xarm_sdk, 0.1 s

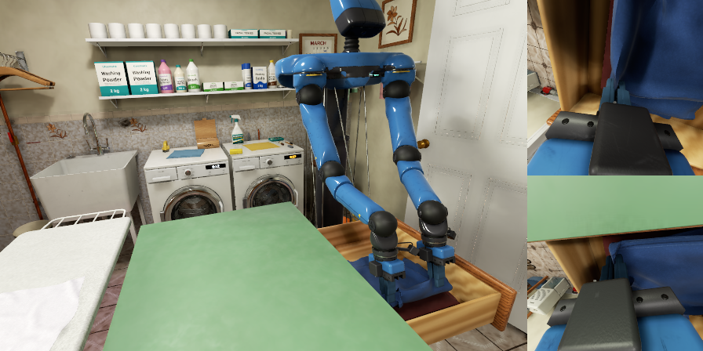R 682 -200 88, 25 2 -97, -97 -8 -25, 5. L 664 -15 89, 25 2 -97, -96 -7 -25, 8. Base. Camera 1223 -672 697, -93 19 -32, 22 98 -4
right.set_servo_cartesian([681.5, -200.0, 88.1, -165.6, -0.2, -85.2])
right.set_gripper_position(45)
left.set_servo_cartesian([664.0, -14.6, 88.8, -165.3, 0.1, -85.8])
left.set_gripper_position(69)
base.move(0.0, 0.0, 0.0)

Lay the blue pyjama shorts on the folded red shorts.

right.set_servo_cartesian([684.1, -203.2, 91.1, -163.6, -0.5, -85.0])
right.set_gripper_position(0)
left.set_servo_cartesian([664.1, -17.4, 90.7, -163.1, 0.3, -85.4])
left.set_gripper_position(51)
base.move(-0.1, -0.1, 0.0)
